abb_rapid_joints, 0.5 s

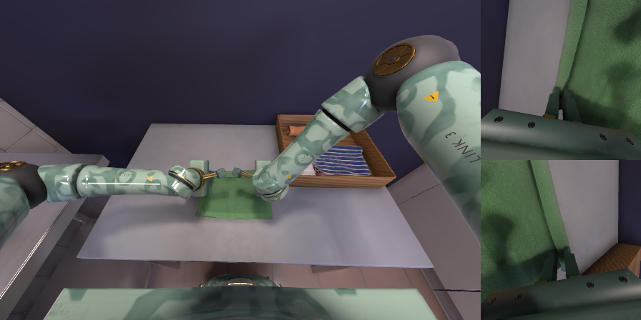R joints 111 1 -146 113 -164 66 35, 480 -68 825, 61 3 -79, 79 0 61, 14. L joints 71 40 -100 118 41 -77 25, 480 114 825, 60 -18 -78, -79 1 -61, 8. Torso joints 309. Base. Head 0 52. Camera 153 0 1338, 61 0 -79, 0 -100 0
T_ROB_R: MoveAbsJ [110.9,0.7,-146.3,112.5,-163.5,66.5,35.1], vmax, fine, tool0;
T_ROB_R: g_MoveTo 14.2;
T_ROB_L: MoveAbsJ [71.5,40.4,-100.0,118.2,40.6,-77.4,24.8], vmax, fine, tool0;
T_ROB_L: g_MoveTo 8.3;
Set_torso [309.4];
Set_base [0.0,0.0,0.0];
Set_head [0.0,52.0];

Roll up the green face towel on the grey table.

T_ROB_R: MoveAbsJ [111.6,3.7,-143.1,114.1,-158.0,64.7,29.8], vmax, fine, tool0;
T_ROB_R: g_MoveTo 17.2;
T_ROB_L: MoveAbsJ [73.4,40.9,-99.6,119.9,47.9,-78.6,23.6], vmax, fine, tool0;
T_ROB_L: g_MoveTo 17.3;
Set_torso [308.0];
Set_base [0.0,-0.1,0.0];
Set_head [0.1,52.0];
